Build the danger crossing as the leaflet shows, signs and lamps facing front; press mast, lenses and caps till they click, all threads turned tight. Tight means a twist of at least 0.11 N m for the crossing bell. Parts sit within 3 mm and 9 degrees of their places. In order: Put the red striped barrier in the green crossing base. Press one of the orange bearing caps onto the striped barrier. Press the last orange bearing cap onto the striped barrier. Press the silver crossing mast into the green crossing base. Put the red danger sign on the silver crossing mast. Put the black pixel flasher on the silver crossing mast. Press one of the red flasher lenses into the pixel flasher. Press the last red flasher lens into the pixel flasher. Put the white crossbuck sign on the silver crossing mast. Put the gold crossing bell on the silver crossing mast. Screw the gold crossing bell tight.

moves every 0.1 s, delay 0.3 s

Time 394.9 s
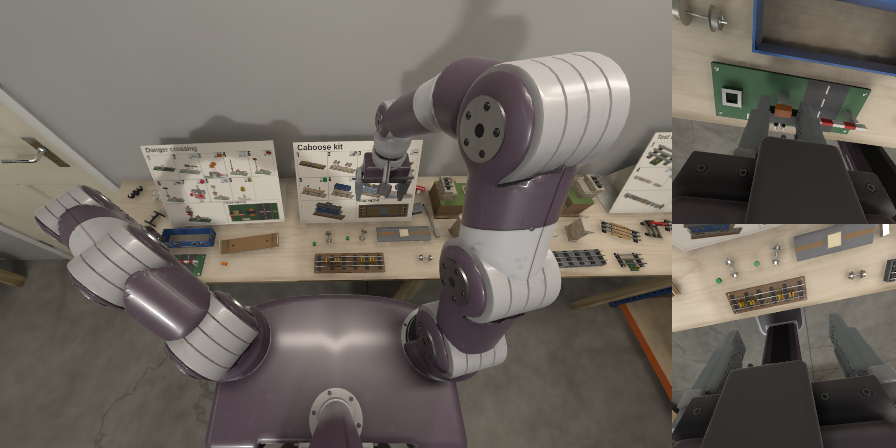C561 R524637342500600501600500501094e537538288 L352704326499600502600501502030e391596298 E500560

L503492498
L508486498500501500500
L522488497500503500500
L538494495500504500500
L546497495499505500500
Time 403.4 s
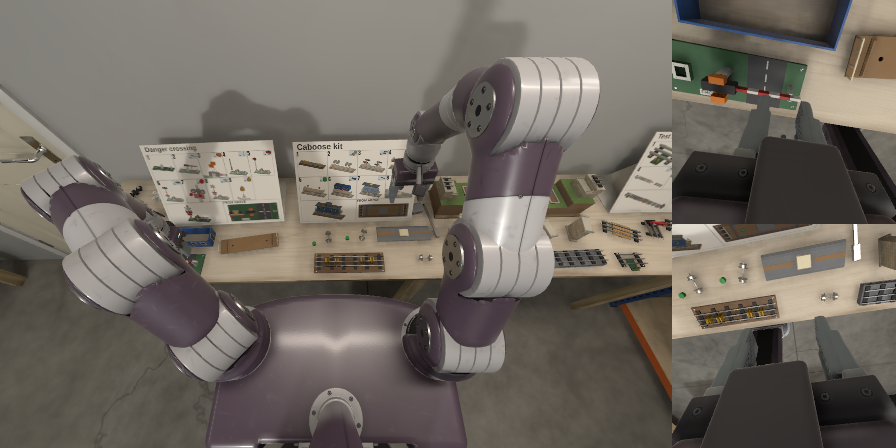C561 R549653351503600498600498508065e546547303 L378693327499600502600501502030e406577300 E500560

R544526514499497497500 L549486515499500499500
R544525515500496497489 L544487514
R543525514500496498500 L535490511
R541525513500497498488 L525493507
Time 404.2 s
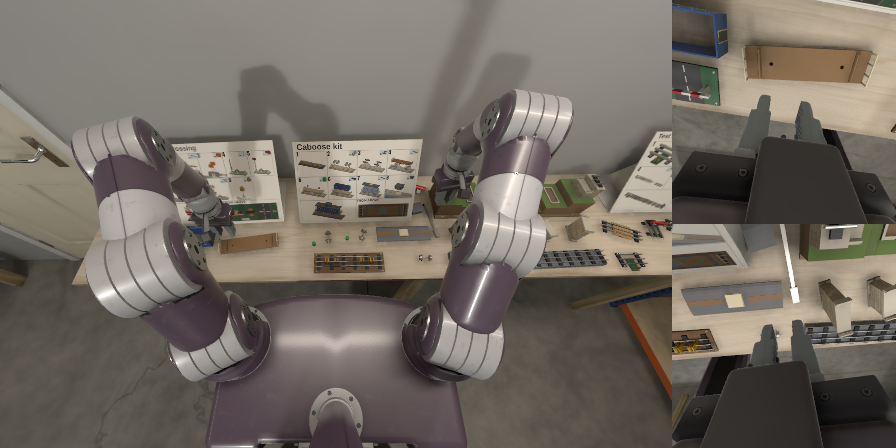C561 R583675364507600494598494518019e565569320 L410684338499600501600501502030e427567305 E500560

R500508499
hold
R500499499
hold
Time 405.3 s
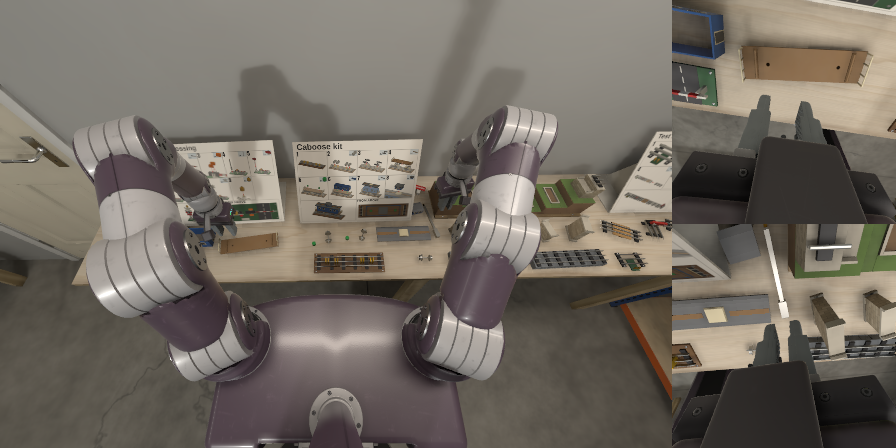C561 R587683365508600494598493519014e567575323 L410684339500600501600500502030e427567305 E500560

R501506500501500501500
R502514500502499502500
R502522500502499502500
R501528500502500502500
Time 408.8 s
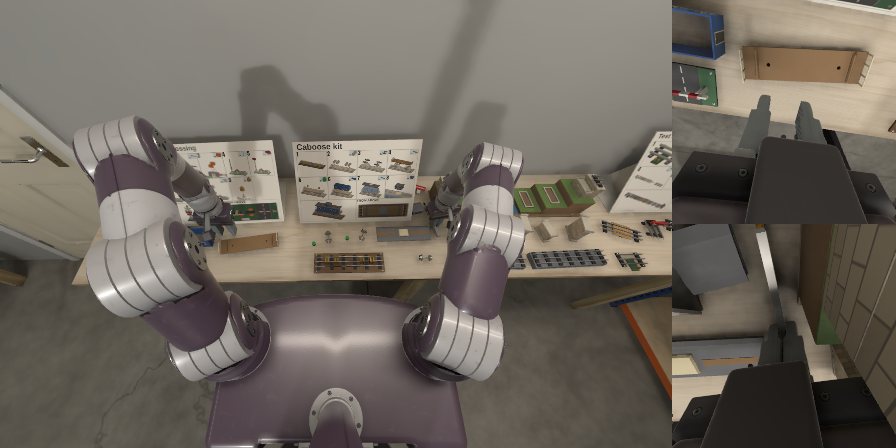C561 R588711365504600498598496520006e572597329 L410684338500600501600500502030e427567305 E500560

R488459485
R477462482
R466466482
R460469483
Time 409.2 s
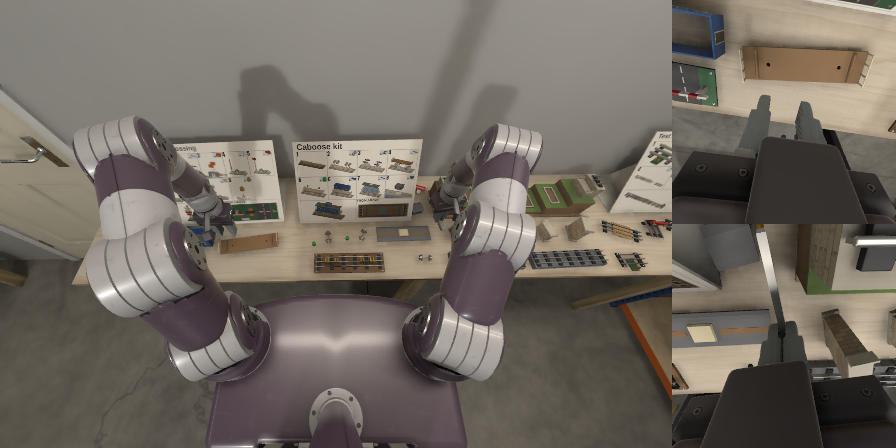C561 R585696362504600498598496520006e569581325 L410684338500600501600500502030e427567305 E500560

R459470483
R459471484
R459472484
R462475485
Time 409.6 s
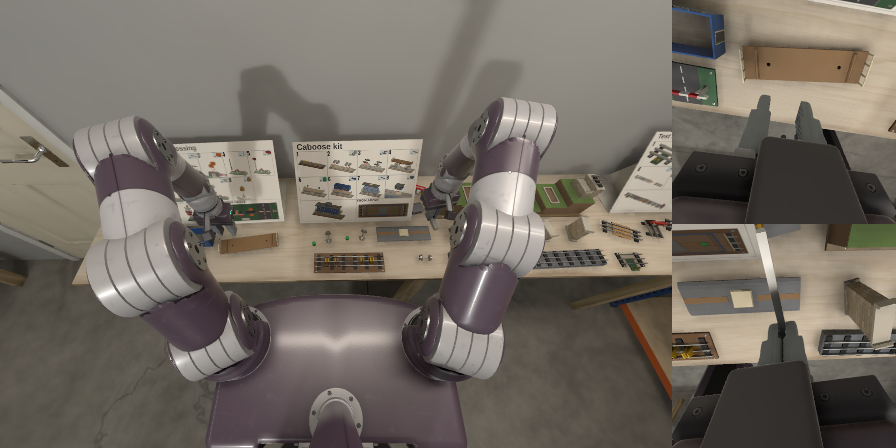C561 R570682355505600498598496520006e559566319 L410684339500600501600500502030e427567306 E500560

R467478488
R476484491
R484489494
R492495496
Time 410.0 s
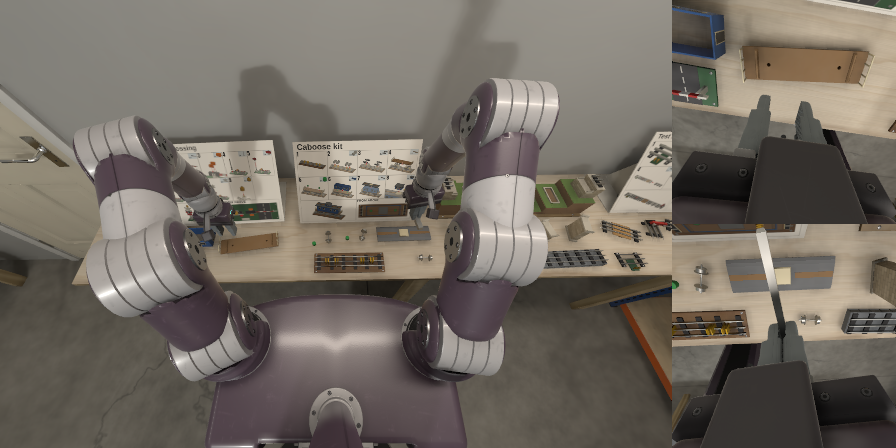C561 R554671349505600498598496520006e549556312 L410684339500600501600500502030e427567306 E500560

R498498498
R501499499500500500500
R501499499
hold
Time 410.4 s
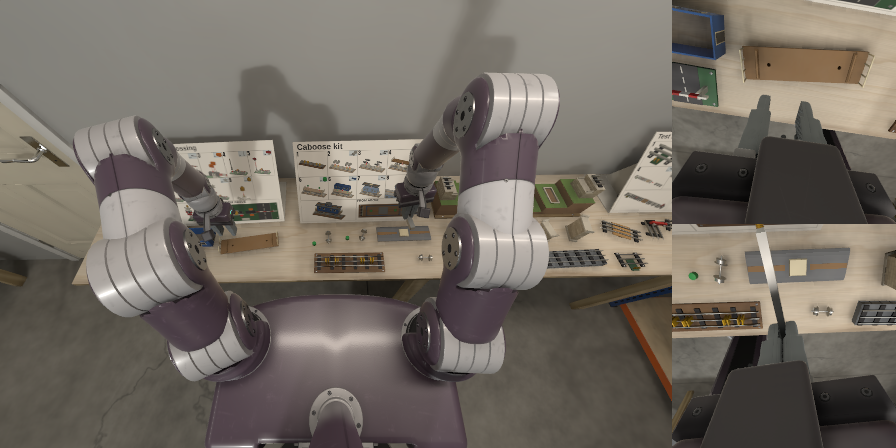C561 R550669348504600497598497520006e547554310 L410684339500600501600500502030e427567306 E500560

hold
B501496500
B502490500
B502483500
B503475499
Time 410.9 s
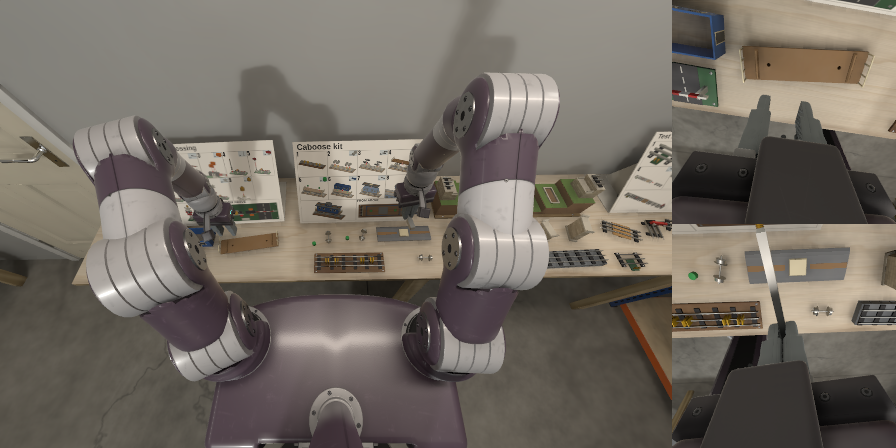C561 R550669348504600497598496520006e547554310 L410684339500600501600500502030e428567306 E500560

B505468499
B506462499
B506456499
B507449499
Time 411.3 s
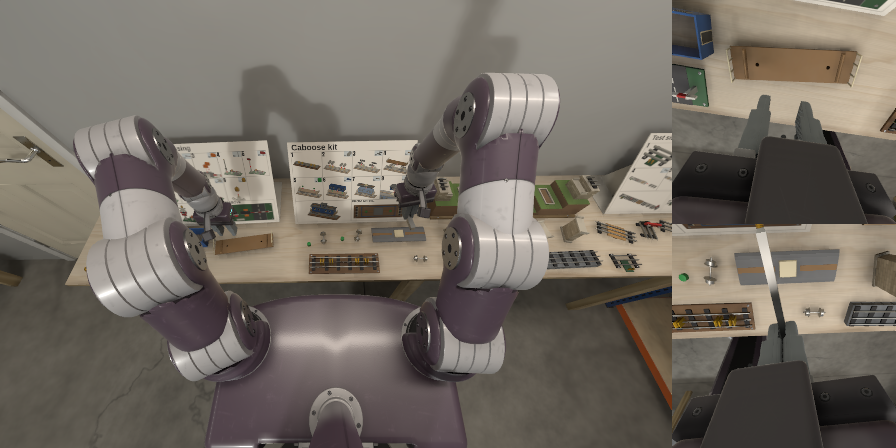C561 R551669348504600497598496520006e550554311 L411684339500600501600500502030e430567306 E500560

B508444499
B509440499
B510436499
B510434499
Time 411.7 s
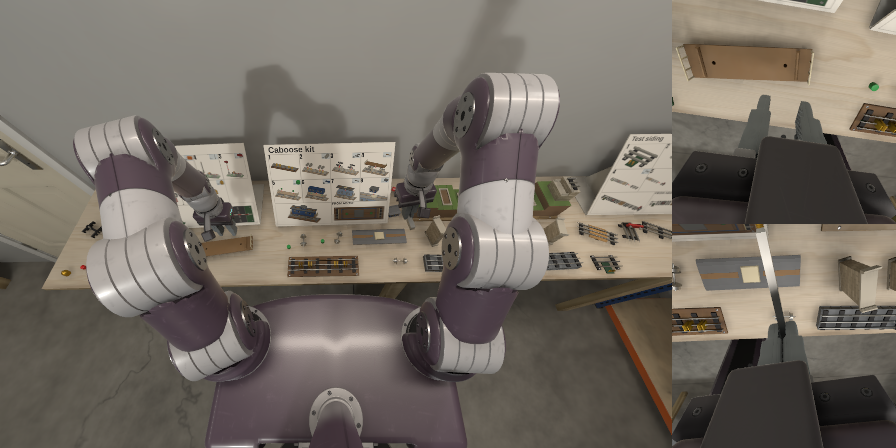C561 R550669348504600497598496520006e551554311 L411684339500600501600500502030e431567306 E500560

B510431498
B510429498
B510428499
B510428499
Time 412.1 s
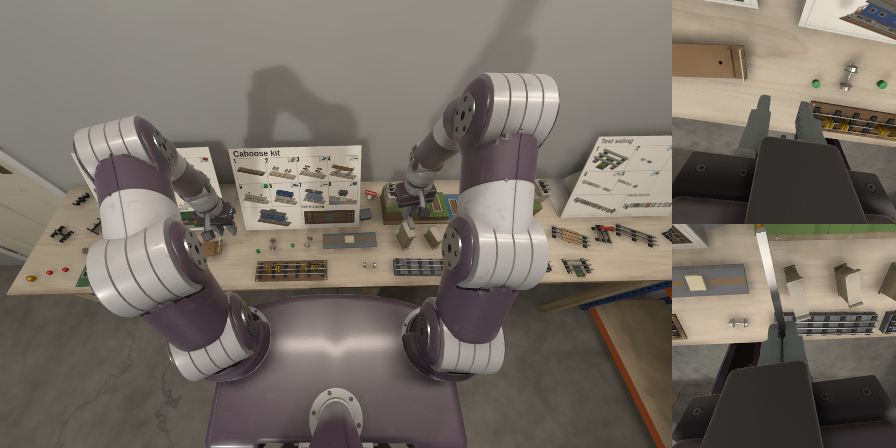C561 R550669348504600497598496520006e551554311 L410684339500600501600500502030e431567306 E500560

B510429498
B511430498
B510432499
B509435499
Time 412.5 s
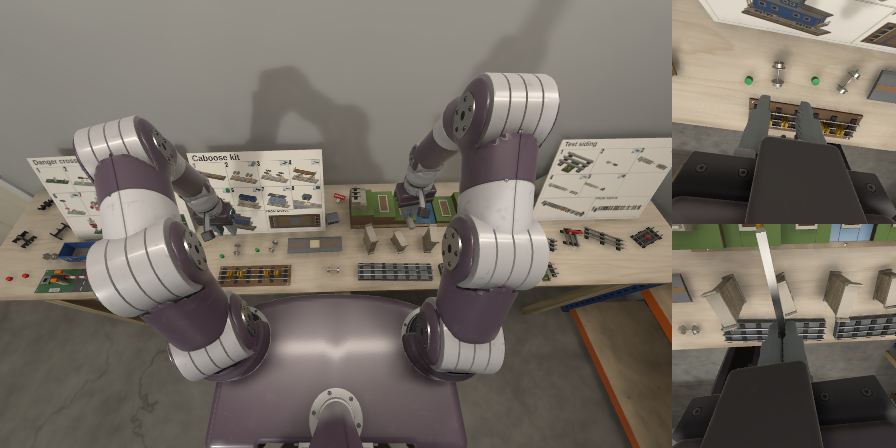C561 R550669348504600497598497520006e550554311 L410684339500600501600500502030e430567306 E500560

B509439499
B509443499
B508448499
B506454499
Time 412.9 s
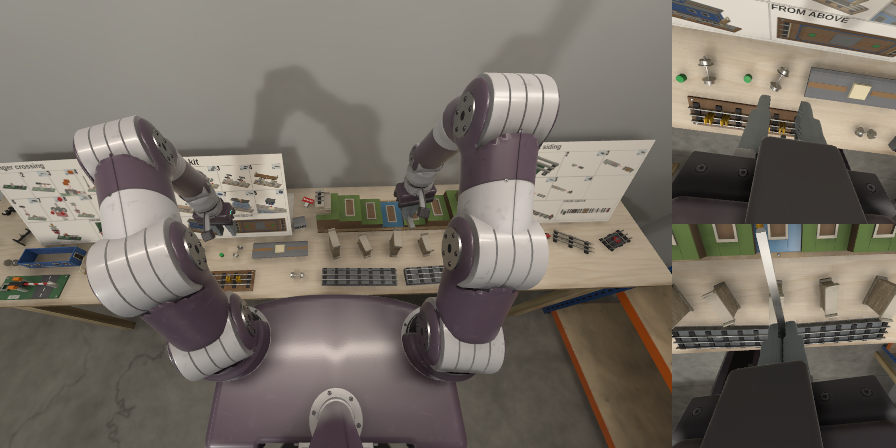C561 R549669347504600497598497520006e549554310 L410684339500600501600500502030e429567306 E500560

B505460499
B505466499
B504473499
B503479500
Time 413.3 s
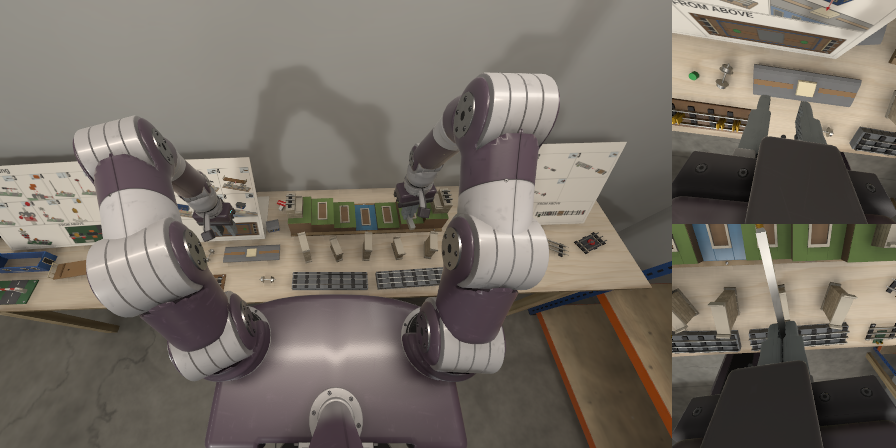C561 R549669347504600497598497520006e548554310 L410684338500600501600500502030e428567305 E500560

B502487500
B501495500
hold
hold
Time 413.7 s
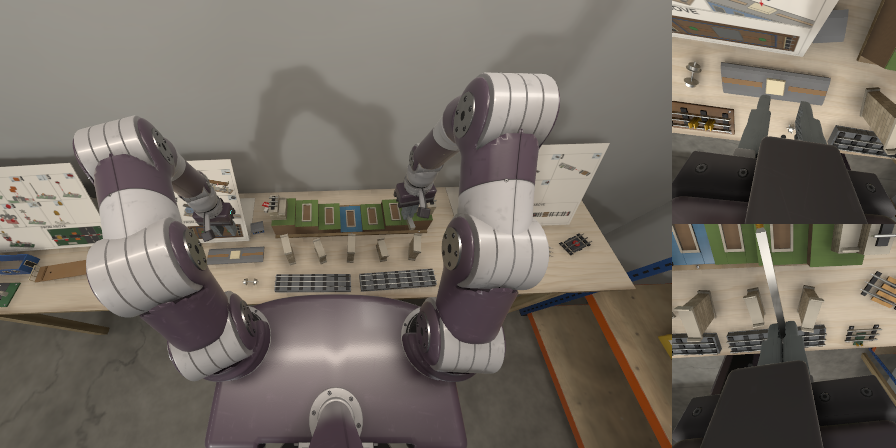C561 R549669348504600497598497520006e546554310 L410684339499600501600500502030e426567306 E500560

hold
hold
hold
L503497502500503500500
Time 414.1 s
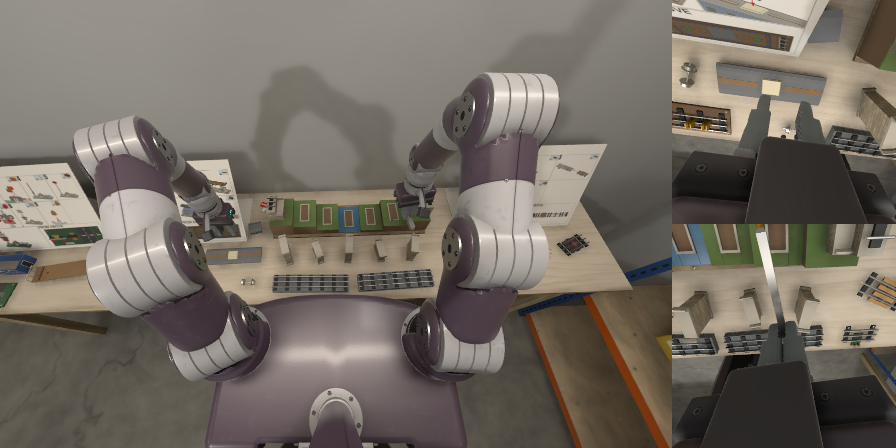C561 R550669348504600498598496520006e547554310 L410684339500600501600500502030e427567306 E500560

L504496505500508500500
L507495509500513501500
L510493511500517501500
L511492513500519500500
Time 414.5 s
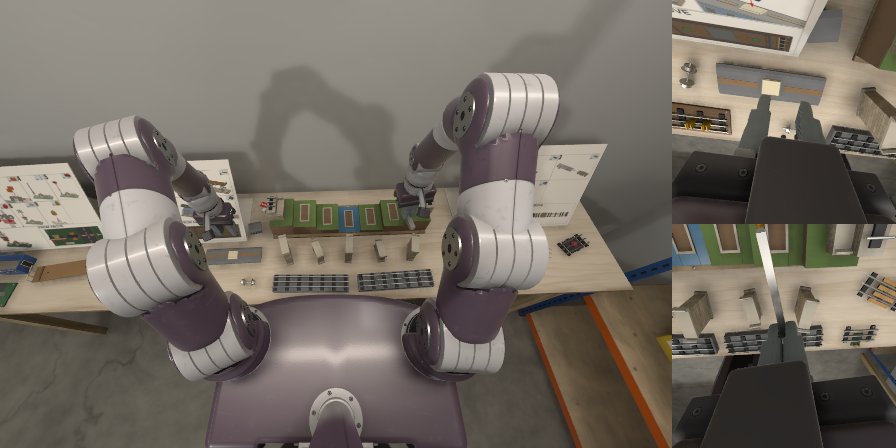C561 R550669348504600497598497520006e546554310 L410683340500600501600500499030e427567306 E500560

L511492514500519500500
L511493515500519501500
L511494514500519501500
L511494514500519500500
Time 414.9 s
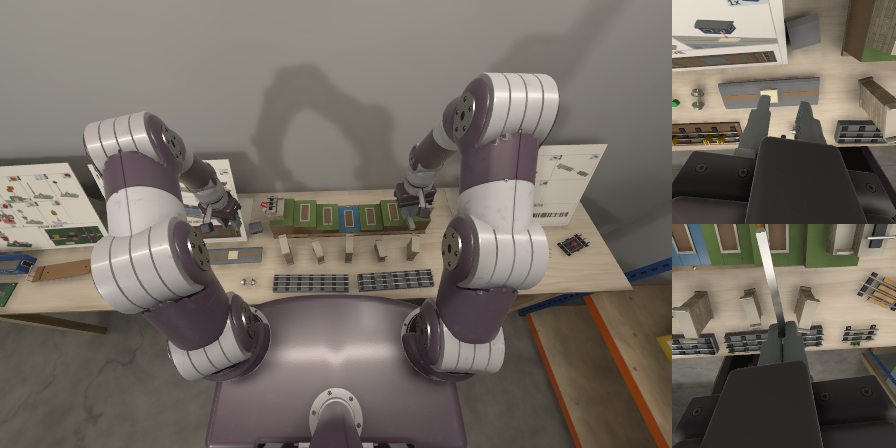C561 R550669348504600497598496520006e546554310 L414681345499600501596501474030e431567308 E500560

L511493515500519500503
L511494515500519501500
L511494514500519501500
L511495514500519501500
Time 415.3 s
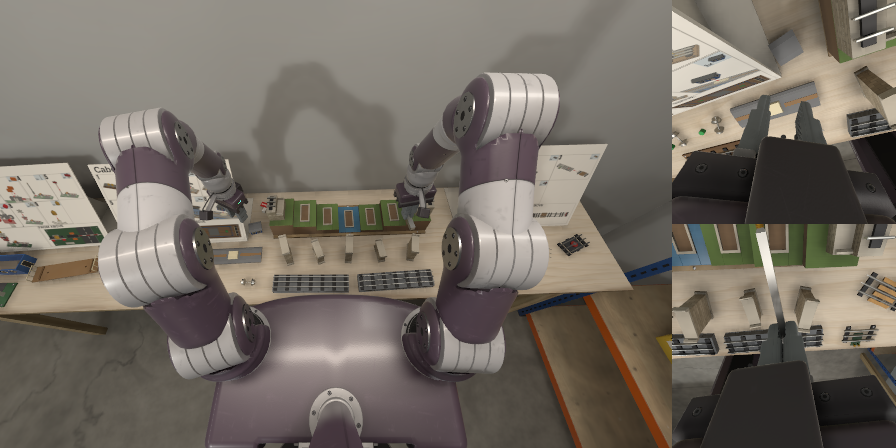C561 R550669348504600497598496520006e546554310 L419678352498600500585502447031e434567310 E500560

L511495515500519501500
L512496515500519500500
L512496515500520500500
L511496515500520501500
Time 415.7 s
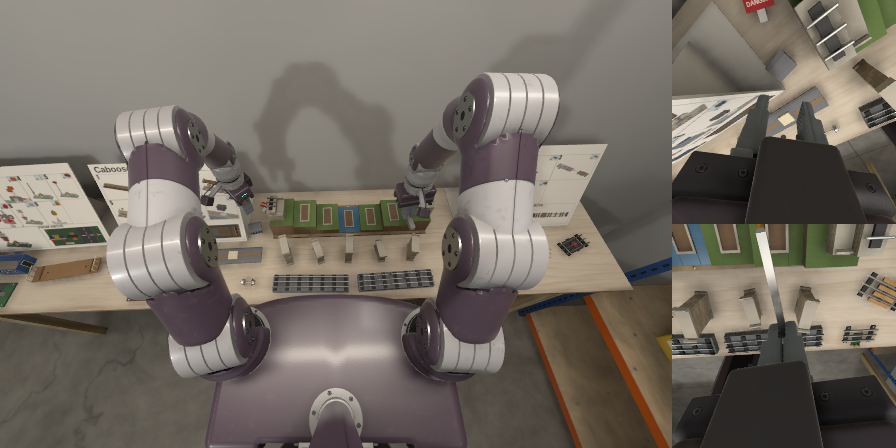C561 R550669348504600497598496520006e546554310 L423676359497600500566503425033e438568313 E500560

L511496516500519501500
L512497515500518501500
L512497516500519501500
L512498516499519501500
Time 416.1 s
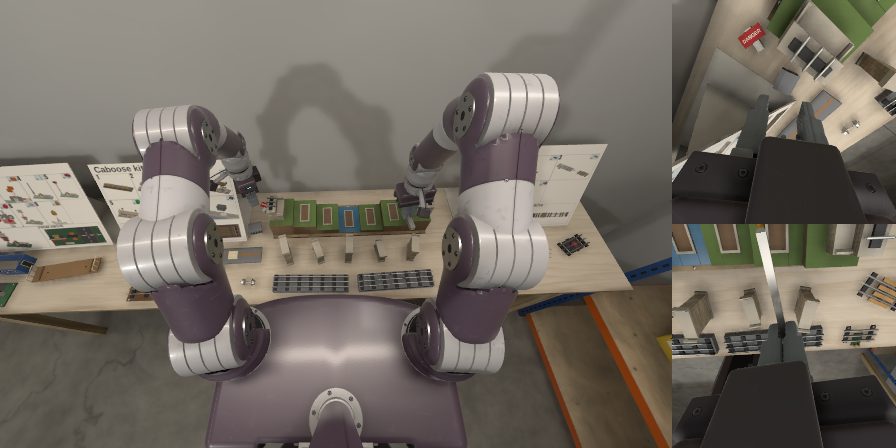C561 R550669348504600497598496520006e546554310 L428675366496600501542503409033e441570316 E500560

L511498515499519501500
L512499515500519500500
L512499516500519500500
L511499515499518500500
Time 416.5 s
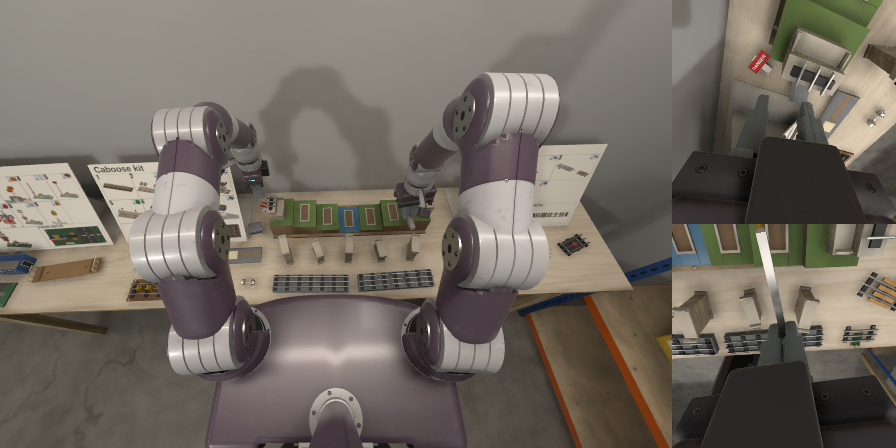C561 R550669347504600498598496520006e546554310 L433674373494600501514501401033e444573320 E500560

L510500513499515501500
L507500509500511500500
L505500505501508500500
L503499502
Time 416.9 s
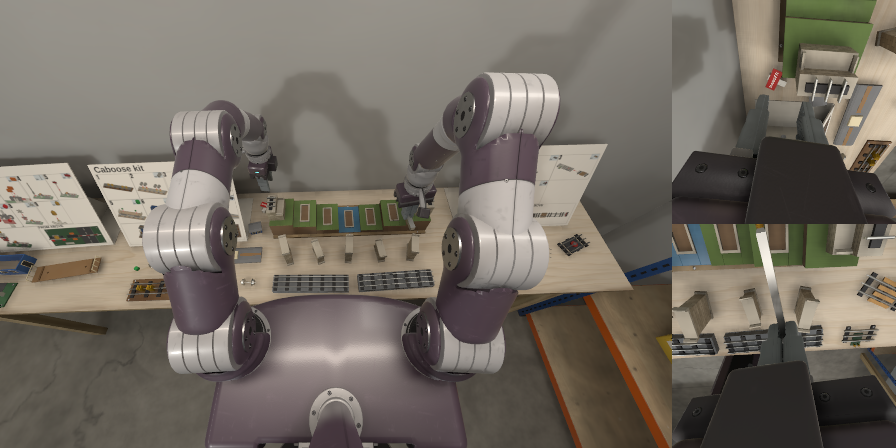C561 R550669347504600498598496520006e546554310 L438674380494600500487500401033e447578324 E500560

L501499500
L500499499500500500500
hold
hold
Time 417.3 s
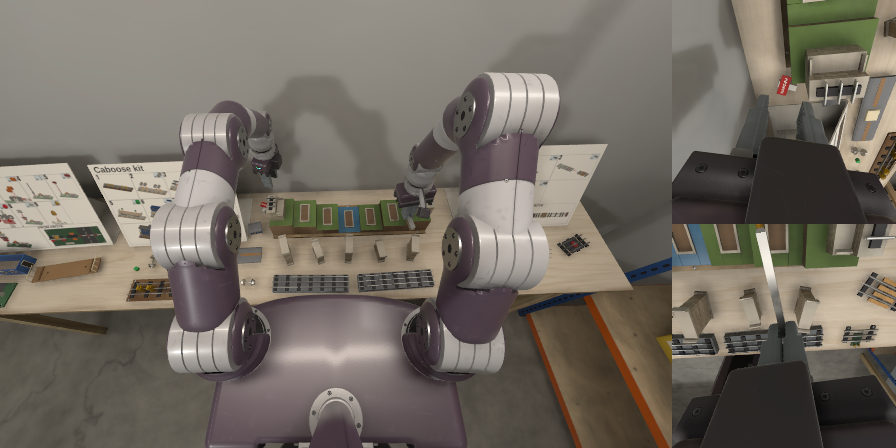C561 R550669347504600497598496520006e546554310 L440674383494600501477500403033e448579324 E500560

L499507502500502500500
L499515504500505501500
L499522506500507501500
L498524506500508501500
L495525505500507501500
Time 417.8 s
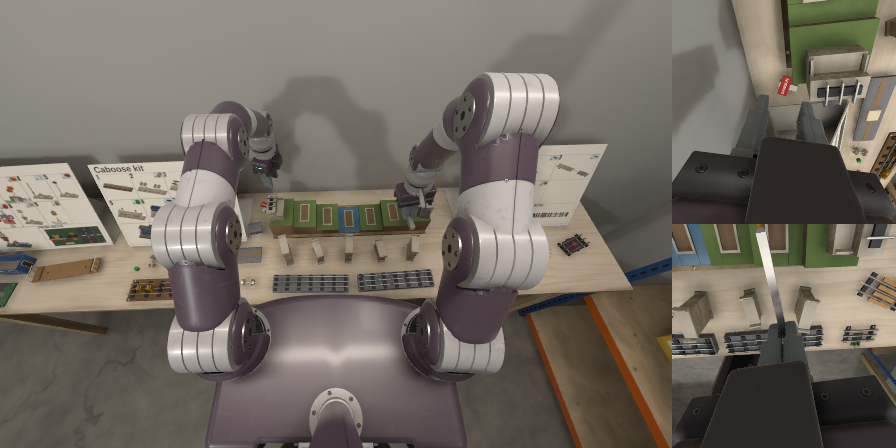C561 R550669347504600498598496520006e546554310 L439677384493600501475499403033e448582326 E500560

L492522504501506500500
L488518502501505499500
L484515499500504499500
L482514498500504498500
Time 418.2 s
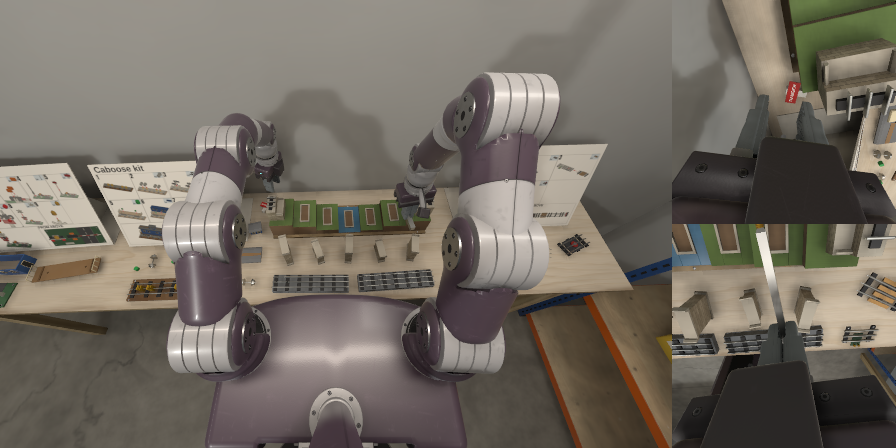C561 R550669347504600497598497520006e546554310 L438687386492600501465498407033e447591329 E500560

L482514498501503498500
L483514498501501499500
L485515498500499499500
L487516498500496500500
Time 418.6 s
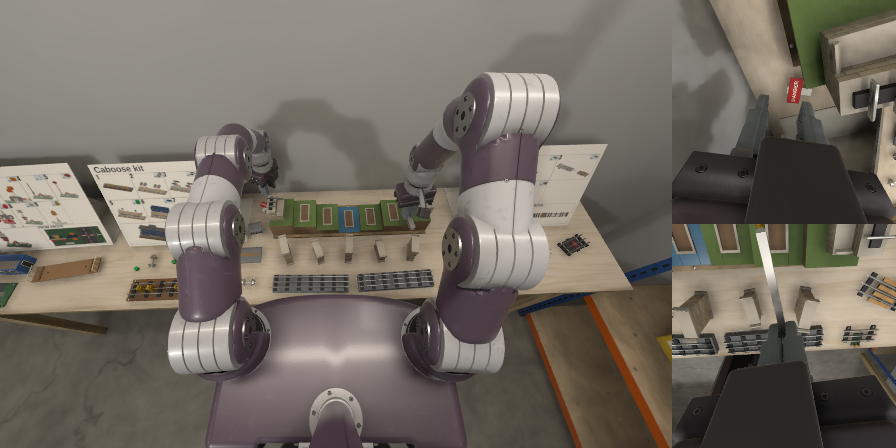C561 R550669347504600498598497520006e546554310 L431695387495600501458499409033e441597330 E500560

L489516498501494500500
L490515498501493501500
L492512498500494501500
L495506498
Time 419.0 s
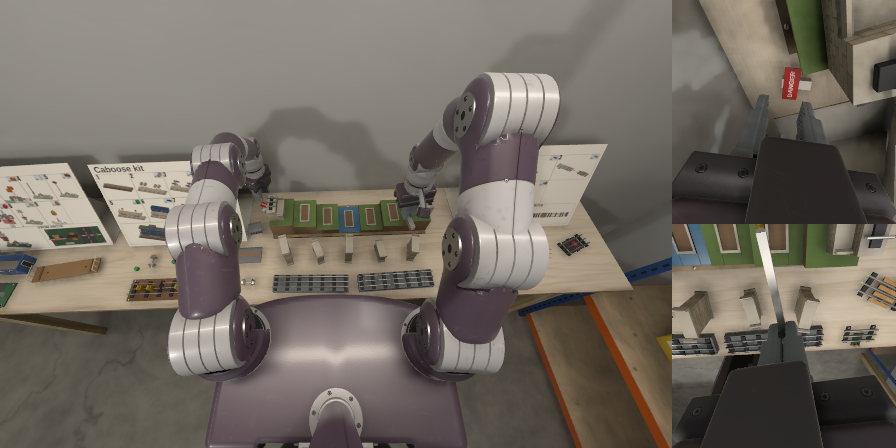C561 R550669347504600497598496520006e546554310 L425702386496600501461500408033e438603331 E500560

hold
hold
hold
hold
